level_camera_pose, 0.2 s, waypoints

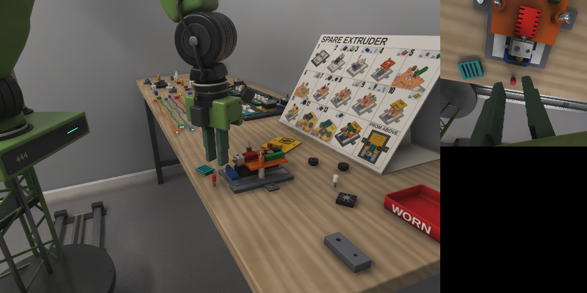R -23 264 550, 1 100 0, 71 0 -71, 24. Base. Camera 317, -3 38 92, 100 7 0
R494566387501600500571500429024 B500500500

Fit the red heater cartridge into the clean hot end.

R493570387500600500576500435024
